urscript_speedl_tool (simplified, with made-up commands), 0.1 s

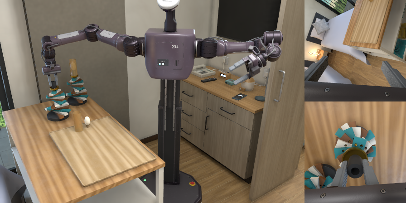R -662 701 1858, 0 100 0, -87 0 -49, 29. L 394 478 1362, -86 50 -10, 39 77 51, 110. Base. Camera 951, 0 41 91, 100 0 0

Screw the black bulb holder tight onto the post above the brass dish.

right: speedl(in_tool([0.000, 0.000, 0.000, 0.00, 0.00, 0.00]), a=5)
right: rq_move(166)
left: speedl(in_tool([0.000, 0.000, 0.000, 0.00, 0.00, 0.00]), a=5)
left: rq_move(0)
set_base([0.000, 0.000, 0.00])
